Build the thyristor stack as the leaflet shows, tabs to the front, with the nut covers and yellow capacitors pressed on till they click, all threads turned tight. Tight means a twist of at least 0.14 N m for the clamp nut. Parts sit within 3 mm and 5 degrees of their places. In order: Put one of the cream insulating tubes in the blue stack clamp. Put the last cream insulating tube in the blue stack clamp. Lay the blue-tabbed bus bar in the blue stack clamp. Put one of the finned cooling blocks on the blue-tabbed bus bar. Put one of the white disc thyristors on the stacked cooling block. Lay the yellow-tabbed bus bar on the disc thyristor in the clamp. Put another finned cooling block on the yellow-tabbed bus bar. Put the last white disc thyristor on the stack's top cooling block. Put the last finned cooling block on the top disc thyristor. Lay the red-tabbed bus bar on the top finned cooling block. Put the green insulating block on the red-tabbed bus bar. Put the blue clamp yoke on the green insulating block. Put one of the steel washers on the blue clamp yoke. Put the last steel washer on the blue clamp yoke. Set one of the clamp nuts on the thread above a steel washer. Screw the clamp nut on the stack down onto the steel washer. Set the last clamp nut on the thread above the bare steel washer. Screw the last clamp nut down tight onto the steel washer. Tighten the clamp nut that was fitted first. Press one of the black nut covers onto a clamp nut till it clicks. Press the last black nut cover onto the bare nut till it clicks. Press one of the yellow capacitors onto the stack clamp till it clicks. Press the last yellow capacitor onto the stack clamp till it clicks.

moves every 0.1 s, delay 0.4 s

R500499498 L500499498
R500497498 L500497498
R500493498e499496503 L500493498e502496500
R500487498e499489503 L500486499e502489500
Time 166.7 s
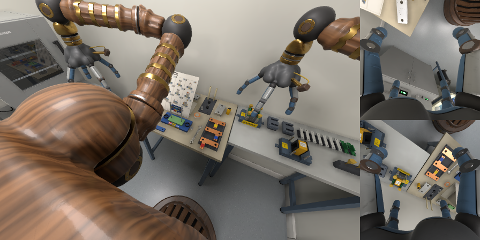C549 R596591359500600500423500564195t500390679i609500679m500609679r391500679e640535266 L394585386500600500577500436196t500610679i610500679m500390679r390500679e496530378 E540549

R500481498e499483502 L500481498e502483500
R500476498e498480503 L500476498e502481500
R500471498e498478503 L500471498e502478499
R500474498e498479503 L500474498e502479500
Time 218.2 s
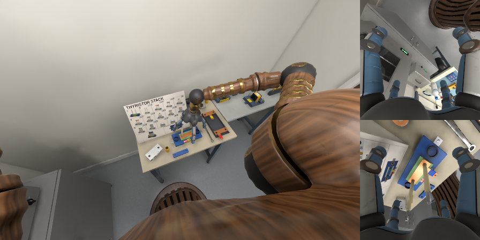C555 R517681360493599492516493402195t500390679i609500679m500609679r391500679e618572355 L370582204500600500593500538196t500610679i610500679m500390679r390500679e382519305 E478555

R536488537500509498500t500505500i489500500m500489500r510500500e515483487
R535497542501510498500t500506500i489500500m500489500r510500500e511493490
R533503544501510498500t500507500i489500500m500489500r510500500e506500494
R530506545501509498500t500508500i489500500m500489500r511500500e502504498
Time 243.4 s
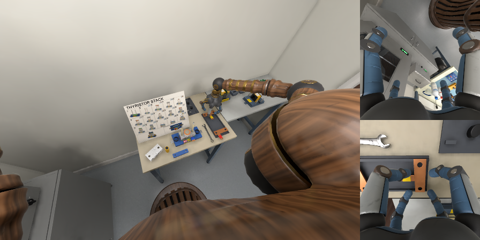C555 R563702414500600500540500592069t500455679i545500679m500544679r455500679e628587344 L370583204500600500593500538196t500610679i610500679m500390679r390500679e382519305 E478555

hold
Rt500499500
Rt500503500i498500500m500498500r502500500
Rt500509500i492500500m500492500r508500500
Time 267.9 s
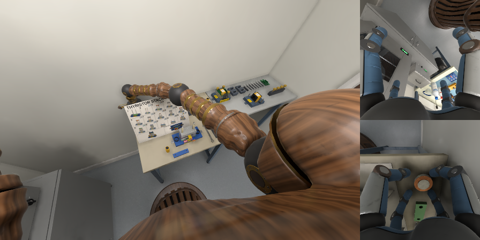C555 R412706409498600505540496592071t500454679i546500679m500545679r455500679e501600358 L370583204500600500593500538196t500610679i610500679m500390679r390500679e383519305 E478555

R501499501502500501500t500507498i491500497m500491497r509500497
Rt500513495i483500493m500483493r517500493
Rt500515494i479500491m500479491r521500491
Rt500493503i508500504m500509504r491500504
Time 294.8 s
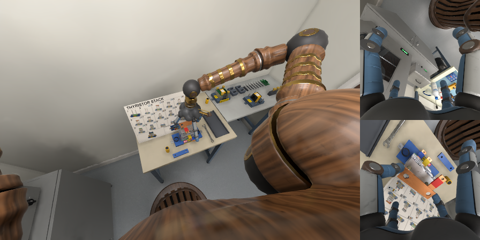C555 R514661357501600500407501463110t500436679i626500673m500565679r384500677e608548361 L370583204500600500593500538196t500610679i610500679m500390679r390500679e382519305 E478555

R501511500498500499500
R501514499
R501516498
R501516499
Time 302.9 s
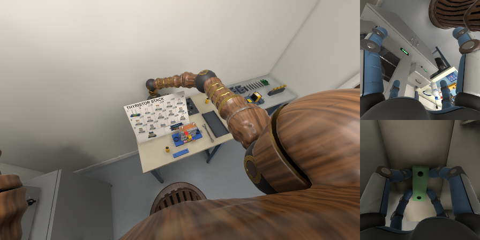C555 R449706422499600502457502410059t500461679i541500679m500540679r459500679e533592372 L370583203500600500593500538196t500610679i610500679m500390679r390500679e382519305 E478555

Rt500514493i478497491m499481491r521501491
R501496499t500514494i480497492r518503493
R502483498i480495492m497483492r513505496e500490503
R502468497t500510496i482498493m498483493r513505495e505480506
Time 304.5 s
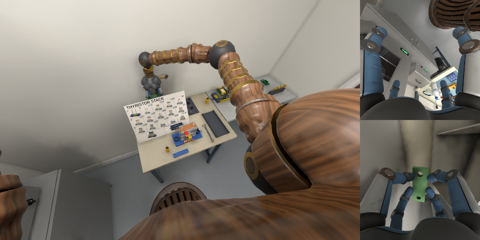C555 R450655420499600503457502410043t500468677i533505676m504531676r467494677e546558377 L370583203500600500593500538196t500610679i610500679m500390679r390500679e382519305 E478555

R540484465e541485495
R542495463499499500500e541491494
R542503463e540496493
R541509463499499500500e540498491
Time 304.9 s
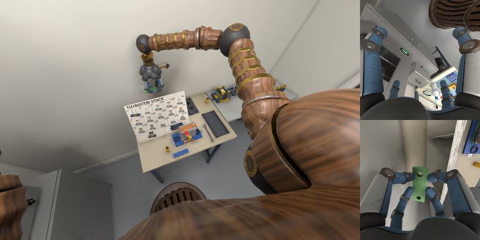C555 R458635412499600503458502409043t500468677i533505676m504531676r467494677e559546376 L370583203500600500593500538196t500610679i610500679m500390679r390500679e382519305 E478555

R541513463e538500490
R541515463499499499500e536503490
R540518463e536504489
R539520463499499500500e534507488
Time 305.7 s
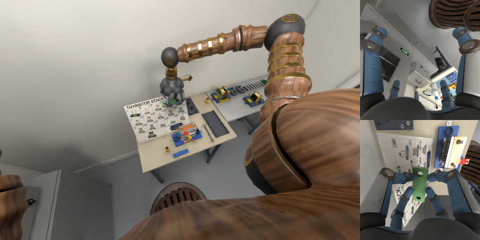C555 R492641381499600503460503408043t500468677i533505676m504531676r467494677e595542367 L370583204500600500593500538196t500610679i610500679m500390679r390500679e382519305 E478555

R529523473e523511489
R521521480499499500500e516512492
R511512488
hold
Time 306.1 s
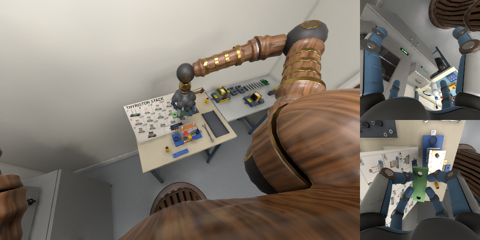C555 R509651367498600503461502408043t500468677i533505676m504531676r467494677e609545360 L370582204500600500593500538196t500610679i610500679m500390679r390500679e382519305 E478555

hold
hold
R500499499
R501500499501500500500
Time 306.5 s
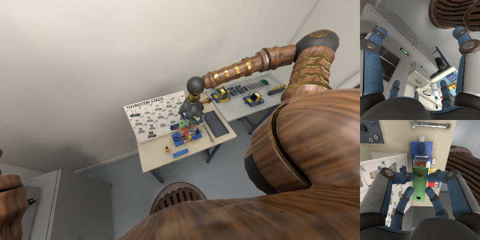C555 R516658360498600502462501407043t500468677i533505676m504531676r467494677e614548358 L370582204500600500593500538196t500610679i610500679m500390679r390500679e382519305 E478555

R502501497508498502500
R502503495513497504500
R502508495510498503500
R501513497504499501500
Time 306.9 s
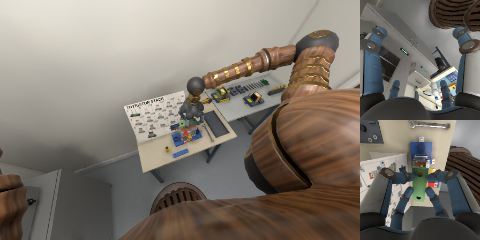C555 R516658360499600502462501407043t500468677i533505676m504531676r467494677e614548358 L370582204500600500593500538196t500610679i610500679m500390679r390500679e382519305 E478555

R500515499
R500515500
R500514499
R500511499
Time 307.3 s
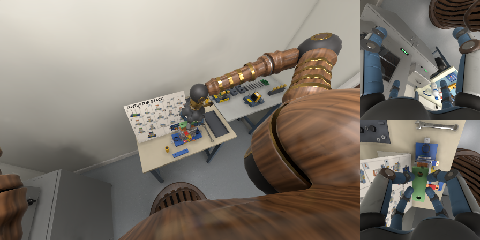C555 R517661359494599515465512407043t500468677i533505676m504531676r467494677e616552357 L370582204500600500593500538196t500610679i610500679m500390679r390500679e382519306 E478555

R500505498
R500501498
hold
hold
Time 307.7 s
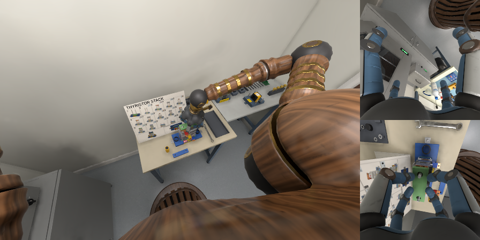C555 R517668359495599515465512407043t500468677i533505676m504531676r467494677e616557357 L370582204500600500593500538196t500610679i610500679m500390679r390500679e382519305 E478555

hold
hold
hold
R500500499
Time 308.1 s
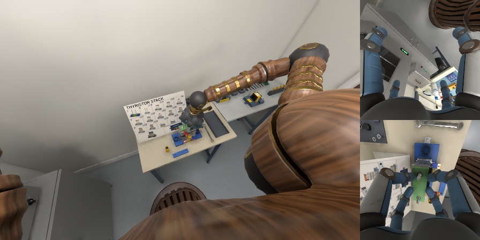C555 R517668359495599515465512407043t500468677i533505676m504531676r467494677e616557358 L370582204500600500593500538196t500610679i610500679m500390679r390500679e382519305 E478555

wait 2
Rt500508496i487496494m496488495r513504494
R500498499t500501498i495496497m496497498r505504497
R500491498t500486501i512496501m497513502r489504501
R500485498t500476502i523496502m497525503r477504502
R500481499t500477502i525496503m497526503r476504502
R500481499i516498502m499516502r485503502e499483499
R500488499t500496501i506499501r494502501
hold
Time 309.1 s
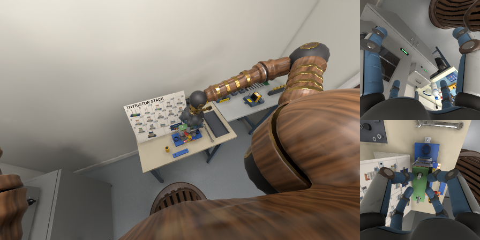C555 R516666359494599515465512407057t500460677i537502676m501537676r462497677e616555357 L370582204500600500593500538196t500610679i610500679m500390679r390500679e382519305 E478555

hold
hold
Ri501500500r499500500
Rt500492502i512500502m500508502r487500502
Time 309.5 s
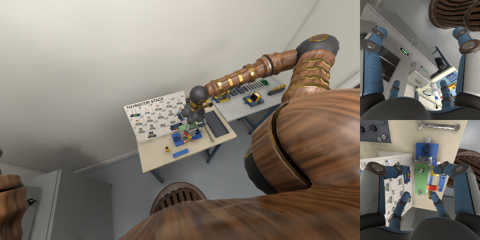C555 R516660359495599515465513407095t500442679i557500679m500557679r443500679e616551357 L370583204500600500593500538196t500610679i610500679m500390679r390500679e382519306 E478555

Rt500477504i538500502m500524504r463500502
Rt500460502i565500493m500541502r440500495
R500499499t500458497i573500477m500542497r432500480
Rt500473496i548500479m500529495r456500483
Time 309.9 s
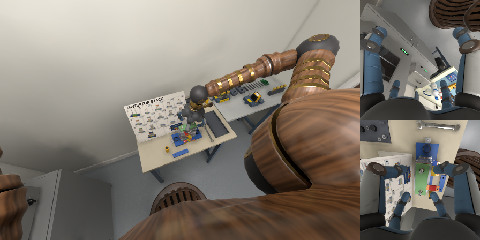C555 R516661359495599515465512407098t500441680i560500679m500559680r440500680e616551357 L370583204500600500593500538196t500610679i610500679m500390679r390500679e382519305 E478555

Rt500487497i523500484r477500487
Ri509500493r488500491
Rm500502500r491500493
hold
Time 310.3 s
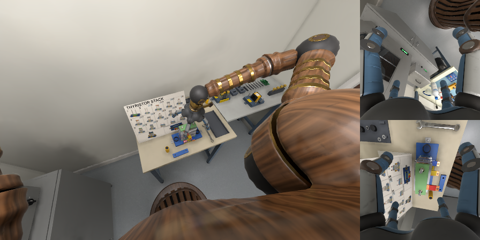C555 R516660359495599515465512407191t500394680i637500665m500605680r368500668e616551357 L370583204500600500593500538196t500610679i610500679m500390679r390500679e382519305 E478555

R499498497500501501500t500506500m500496500
R490491492500505501500t500511500m500490500
R479484485500510502500t500512500m500488500
R469483477499515502500t500509500m500489500
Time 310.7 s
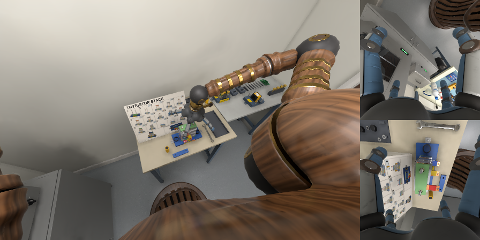C555 R516660359495599515465512407195t500390679i646500657m500610679r355500658e616551357 L370583204500600500593500538196t500610679i610500679m500390679r390500679e382519305 E478555

R463487471499518502500t500506500m500489500
R459493467499518503500t500505500m500489500e450519527
R459498465499518503500t500505500m500489500e445522526
R462503464498518503500t500507500m500489500e444527523
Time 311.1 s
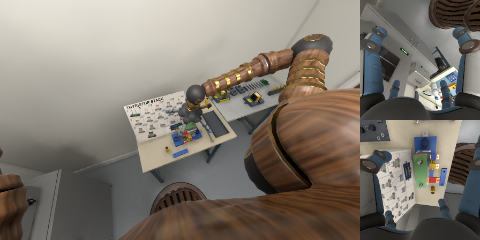C555 R508655354494599515452511413174t500403679i646500657m500597679r354500658e609553361 L370583204500600500593500538196t500610679i610500679m500390679r390500679e382519306 E478555

R466508464498518503500t500507500m500489500e445531517
R473518464499518503500t500508500m500496500e451538512
R482528466499517503500t500508500m500495500e462542506
R497537472499515503500t500508500e482543499
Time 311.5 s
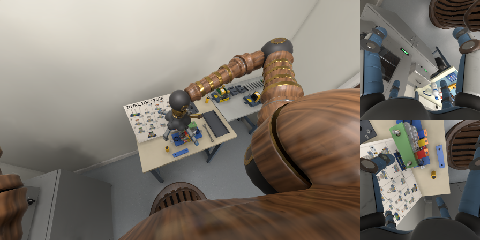C555 R491653339495599515429507430153t500411679i646500657m500583679r354500658e587561372 L370582204500600500593500538196t500610679i610500679m500390679r390500679e383519305 E478555

R511544479499512503500t500497500m500499500e501542492
R521547486499509502500t500501500i497500502m500492500r501500501e518536490
R526547494499507502500t500499500i500501500m500499500r500500499e527528487
R529545500500505501500t500505500i501500499
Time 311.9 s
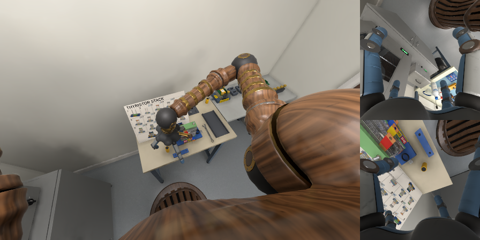C555 R484665325495599515413503451136t500421679i646500657m500576679r354500658e570579375 L370583204500600500593500538196t500610679i610500679m500390679r390500679e383519305 E478555

R530541505500503501500t500505500r500500499
R526532506i499500501m500494500r498500498
R519522505t500509499i493500506m500484498r499500500
R510511503t500501500i501500500m500499500r495500496
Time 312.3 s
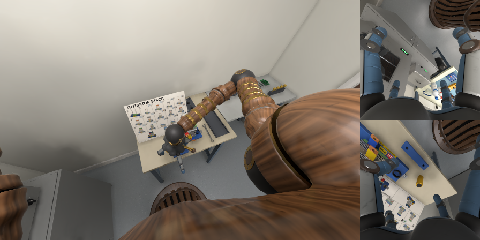C555 R493686322494599515408500461133t500421679i646500658m500574679r357500660e579593370 L370583204500600500593500538196t500610679i610500679m500390679r390500679e382519305 E478555

Ri502500498m500507500
hold
hold
R500512499r499500499
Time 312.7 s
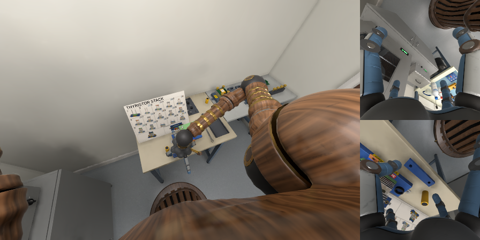C555 R501697325493599515408500462116t500429679i642500661m500565678r358500661e589595366 L370582204500600500593500538196t500610679i610500679m500390679r390500679e382519305 E478555

R500524499
R501523499
R501515499500500500500
R501507500
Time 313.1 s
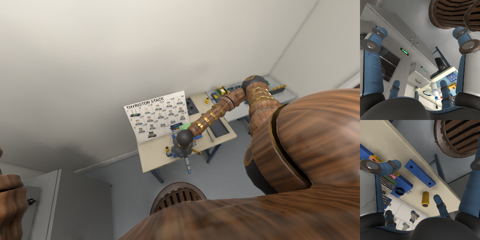C555 R501699325494599515408500462129t500426679i646500657m500574679r354500658e589596366 L370583204500600500593500538196t500610679i610500679m500390679r390500679e382519306 E478555

hold
hold
Rt500502499m500497500
Rt500508499m500491500
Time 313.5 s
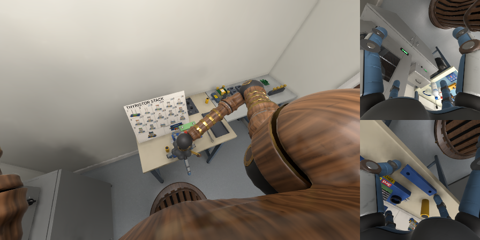C555 R501706325494599515408500462129t500426679i646500657m500574679r354500658e589601365 L370583204500600500593500538196t500610679i610500679m500390679r390500679e382519305 E478555

Rt500512500m500488500
Rt500512500m500488500
Rt500502500m500499500
Rt500505499i497500503m500490499r503500503
Rt500513497i493500506m500478496r507500506
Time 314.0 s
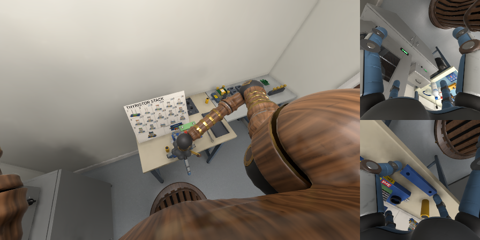C555 R501706325494599515408500462115t500433679i646500657m500567679r354500657e589601365 L370583204500600500593500538196t500610679i610500679m500390679r390500679e382519306 E478555

Rt500519496i492500506m500471493r507500506
R501498499i492500506r508500506
R500488498t500521496i492500506m500470493r508500506
R498476498i492500505r508500506
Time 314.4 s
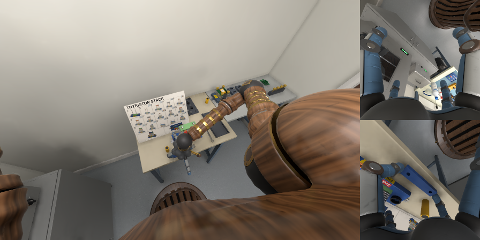C555 R501706325494599515408500462111t500435679i643500660m500566679r357500660e589601365 L370583204500600500593500538196t500610679i610500679m500390679r390500679e382519306 E478555

R494463498i492500505r508500505
R489454497i492500505r508500505e488478511
R482452497i492500505r507500504e480479513
R476454498i491500505r508500504e475482513
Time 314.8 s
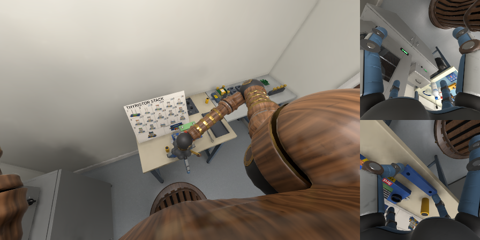C555 R501701324494599515408500462109t500436679i633500667m500565678r366500668e589598365 L370582204500600500593500538196t500610679i610500679m500390679r390500679e382519305 E478555

R477455504i491500504e479479511
R482454512i493500504r506500503e488472509
R489455519r506500503e500468506
R496457524e512465503
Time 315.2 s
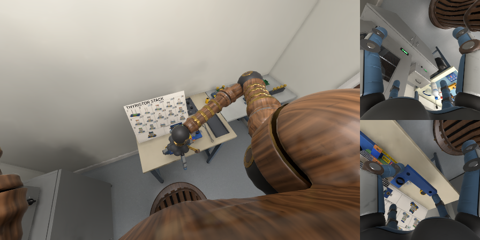C555 R493681324494599515408500462109t500436679i623500673m500565678r376500673e581590371 L370582204500600500593500538196t500610679i610500679m500390679r390500679e382519306 E478555

R507463530
R518470534500501500500
R529481535
R536491535
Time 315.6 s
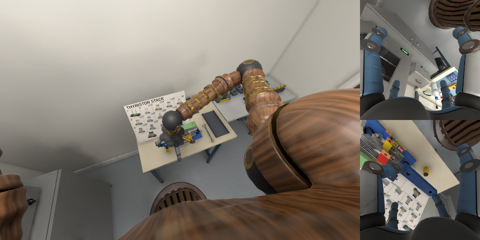C555 R488662331494599515408500462109t500436679i617500677m500565678r383500677e581576373 L370582204500600500593500538196t500610679i610500679m500390679r390500679e383519305 E478555

R539499533
R539504530e546489474
R532508524501501500500e535493479
R523510516
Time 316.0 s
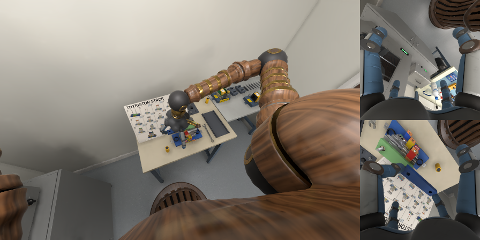C555 R499654347494599514407500462109t500436679i616500677m500565678r384500677e601566367 L370582204500600500593500538196t500610679i610500679m500390679r390500679e382519305 E478555

R512507507
hold
hold
hold
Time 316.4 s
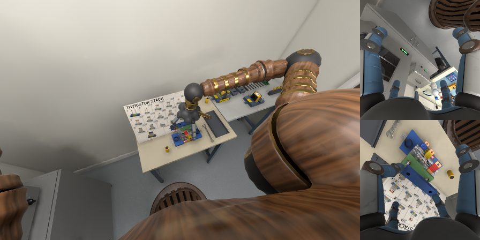C555 R512657358494599515407500463109t500436679i616500677m500565678r384500677e617563357 L370582204500600500593500538196t500610679i610500679m500390679r390500679e382519305 E478555

hold
hold
hold
hold
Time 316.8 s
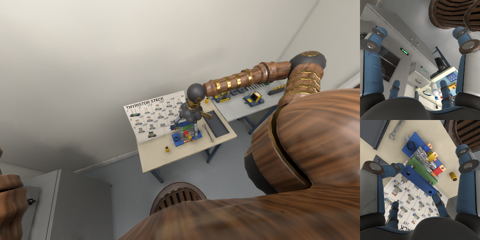C555 R513658359494599515407500463109t500436679i616500677m500565678r384500677e618563356 L370582204500600500593500538196t500610679i610500679m500390679r390500679e382519305 E478555

hold
R500499498
R500501499499500499500
R500503499499501498500
R500504499
R500504499500500500500
R501504499
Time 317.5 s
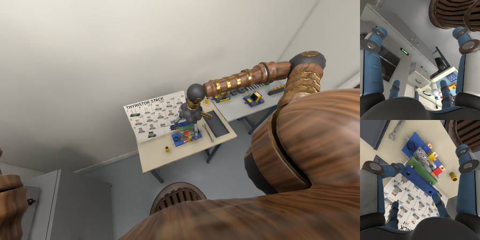C555 R513658358495599514407501463109t500436679i616500677m500565678r384500677e617563356 L370582204500600500593500538196t500610679i610500679m500390679r390500679e382519305 E478555

R501503499
R500503498
R500504498
R500504499
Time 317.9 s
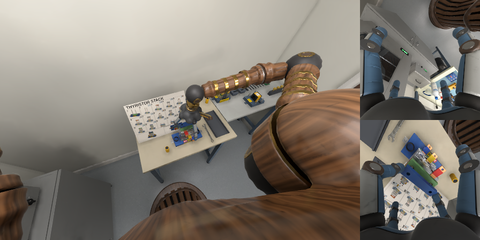C555 R513661358496599514407501464109t500436679i616500677m500565678r384500677e617565357 L370582204500600500593500538196t500610679i610500679m500390679r390500679e382519305 E478555

R500504499
R500504499
R500504498
R500503498
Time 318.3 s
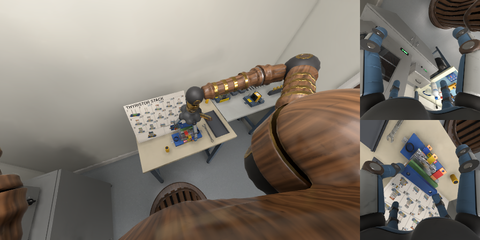C555 R513663358496599514407501464109t500436679i616500677m500565678r384500677e616567357 L370582204500600500593500538196t500610679i610500679m500390679r390500679e382519305 E478555

R500502499
hold
hold
hold
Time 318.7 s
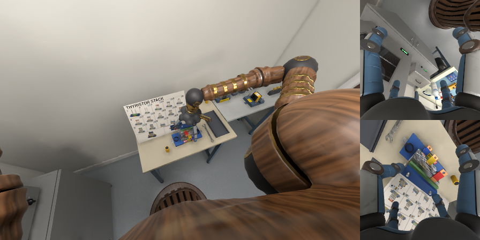C555 R513665358496599514407501464109t500436679i616500677m500565678r384500677e616569357 L370582204500600500593500538196t500610679i610500679m500390679r390500679e382519305 E478555

R501500499t500517497i502500499m499474495r499500499
Rt500503502i509500495m499491502r491500495
Rt500479505i516500491m500514505r483500491
Rt500464502i517500490m501539502r478500487
R500500499t500462498i516500489m501538499r481500487
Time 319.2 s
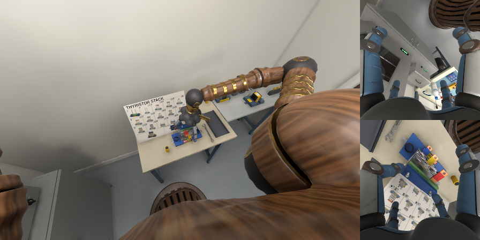C555 R513666359496599514407501464109t500436679i616500677m500565678r384500677e616569357 L370582204500600500593500538196t500610679i610500679m500390679r390500679e382519305 E478555

Ri515500489m500526496r487500490
Rt500489497i511500491m500513496r492500493
hold
Rt500496499
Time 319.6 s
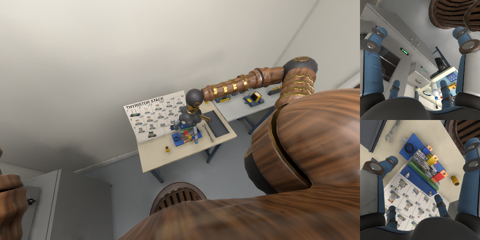C555 R513666359496599514407501464175t500402682i635500667m500597683r362500664e616569357 L370582204500600500593500538196t500610679i610500679m500390679r390500679e382519305 E478555

Rt500497499r497500497
Rt500499500
R503493500t500510500m500494500r497500497
R508482503500498500500t500514500m500489500
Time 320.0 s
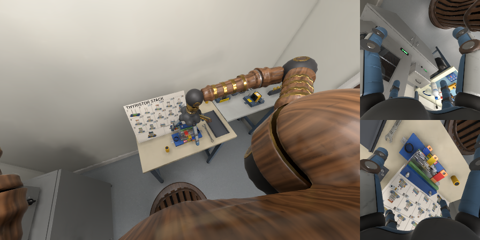C555 R513666358496599514407501464195t500390679i645500658m500609679r357500660e616569357 L370582204500600500593500538196t500610679i610500679m500390679r390500679e382519305 E478555

R515476508500497499500m500488500
R523478513499496499500t500508500m500489500
R530484518499495499500t500506500m500489500e525475479
R534490520500495499500t500505500m500489500e524479477
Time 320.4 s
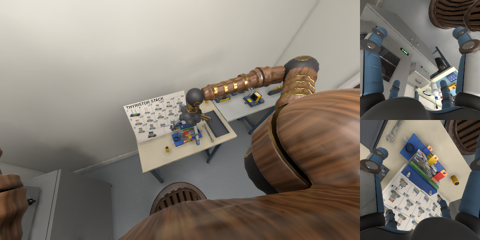C555 R515662359496599514407501463185t500398679i645500658m500603679r358500661e618566356 L370582204500600500593500538196t500610679i610500679m500390679r390500679e382519305 E478555

R534495520500495499500t500506500m500489500e523485477
R534499521499495499500t500507500m500489500e521489478
R533501522500495499500t500508500m500488500
R532503522500495499500t500508500m500488500
